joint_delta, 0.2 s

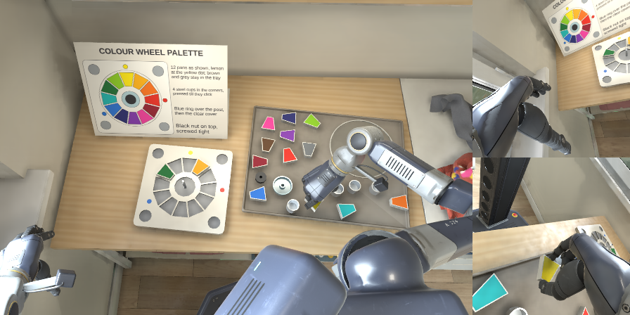R joints 83 81 -107 102 116 -75 -95, 315 -278 828, 0 0 -100, -29 96 0, 25, tips 15 19 124, 15 74 125, 7 44 63, -10 42 57, -22 42 51. L joints -91 -66 144 128 83 -113 19, 316 353 1052, 0 0 -100, -100 0 0, 96, tips 15 12 123, 21 -106 124, 4 -106 125, -13 -107 122, -28 -104 102. Torso joints 527. Base. Camera 70 39 1847, 39 -13 -91, -33 -95 0

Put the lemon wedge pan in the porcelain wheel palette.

R488491507518487561605485t501515497i501485497m500500500r499501499l500500500 B500500500
